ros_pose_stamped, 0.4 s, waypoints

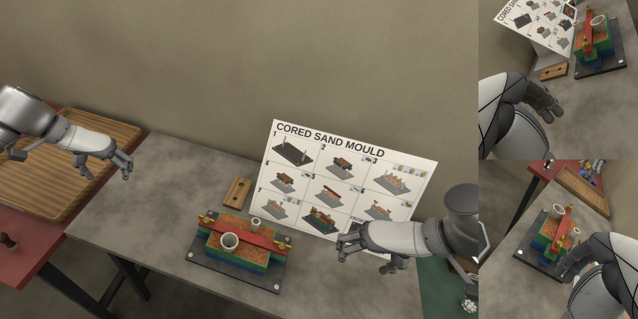R 501 -440 166, 0 0 -100, 11 99 0, 69, tips 12 8 134, 25 93 136, 7 93 135, -11 44 71. L 502 202 166, 0 0 -100, -51 86 0, 70, tips 12 -8 134, 25 -94 135, 7 -94 135, -11 -43 71. Base. Camera 198 -219 707, 66 17 -73, 32 -94 7
right_pose: {position: {x: 0.5005, y: -0.4395, z: 0.1660}, orientation: {x: -0.053, y: -0.999, z: 0.001, w: 0.001}}
right_gripper: {position: 0.0690}
right_thumb: {thumb_x: 0.0116, thumb_y: 0.0081, thumb_z: 0.1339}
right_index: {index_x: 0.0255, index_y: 0.0931, index_z: 0.1357}
right_middle: {middle_x: 0.0068, middle_y: 0.0934, middle_z: 0.1355}
right_ring: {ring_x: -0.0108, ring_y: 0.0439, ring_z: 0.0706}
left_pose: {position: {x: 0.5018, y: 0.2021, z: 0.1660}, orientation: {x: 0.262, y: -0.965, z: 0.001, w: 0.001}}
left_gripper: {position: 0.0695}
left_thumb: {thumb_x: 0.0116, thumb_y: -0.0079, thumb_z: 0.1339}
left_index: {index_x: 0.0254, index_y: -0.0935, index_z: 0.1351}
left_middle: {middle_x: 0.0071, middle_y: -0.0938, middle_z: 0.1354}
left_ring: {ring_x: -0.0108, ring_y: -0.0435, ring_z: 0.0714}
base: {forward: 0.0000, left: 0.0000, turn_left: 0.000}

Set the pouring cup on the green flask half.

right_pose: {position: {x: 0.5012, y: -0.4381, z: 0.1659}, orientation: {x: -0.053, y: -0.999, z: 0.002, w: 0.001}}
right_gripper: {position: 0.0693}
right_thumb: {thumb_x: 0.0117, thumb_y: 0.0078, thumb_z: 0.1339}
right_index: {index_x: 0.0255, index_y: 0.0933, index_z: 0.1357}
right_middle: {middle_x: 0.0068, middle_y: 0.0933, middle_z: 0.1355}
right_ring: {ring_x: -0.0108, ring_y: 0.0439, ring_z: 0.0707}
left_pose: {position: {x: 0.5020, y: 0.2020, z: 0.1659}, orientation: {x: 0.262, y: -0.965, z: 0.002, w: 0.001}}
left_gripper: {position: 0.0697}
left_thumb: {thumb_x: 0.0112, thumb_y: -0.0080, thumb_z: 0.1338}
left_index: {index_x: 0.0253, index_y: -0.0937, index_z: 0.1349}
left_middle: {middle_x: 0.0070, middle_y: -0.0936, middle_z: 0.1354}
left_ring: {ring_x: -0.0108, ring_y: -0.0435, ring_z: 0.0716}
base: {forward: 0.0000, left: 0.0001, turn_left: 0.000}
